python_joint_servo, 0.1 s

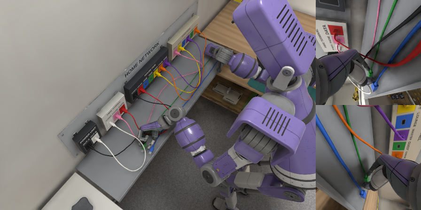R joints 30 26 -4 109 -21 -74 -6, 491 -417 14, 0 -75 -66, 100 0 0, 12, tips 15 27 125, 15 66 125, 6 43 74, -10 40 66. L joints 37 13 -20 108 -41 -94 6, 474 303 13, -16 74 -66, -98 -21 -1, 12, tips 15 -28 124, 15 -66 125, 6 -43 74, -10 -40 66. Torso joints 410. Base. Camera 102 661 1077, 35 -45 -82, -82 -58 -3
right.servo_j([0.519, 0.451, -0.067, 1.906, -0.364, -1.288, -0.100])
right.gripper.move(0.012)
right.move_thumb(0.015, 0.027, 0.125)
right.move_index(0.015, 0.066, 0.125)
right.move_middle(0.006, 0.043, 0.074)
right.move_ring(-0.010, 0.040, 0.066)
left.servo_j([0.639, 0.231, -0.348, 1.885, -0.723, -1.642, 0.099])
left.gripper.move(0.012)
left.move_thumb(0.015, -0.028, 0.124)
left.move_index(0.015, -0.066, 0.125)
left.move_middle(0.006, -0.043, 0.074)
left.move_ring(-0.010, -0.040, 0.066)
torso.move(0.410)
base.move(0.000, 0.000, 0.000)

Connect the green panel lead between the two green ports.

right.servo_j([0.520, 0.451, -0.067, 1.903, -0.365, -1.286, -0.100])
right.gripper.move(0.010)
right.move_thumb(0.015, 0.030, 0.125)
right.move_index(0.015, 0.064, 0.125)
right.move_middle(0.006, 0.043, 0.073)
left.gripper.move(0.011)
left.move_thumb(0.015, -0.030, 0.124)
left.move_index(0.015, -0.063, 0.125)
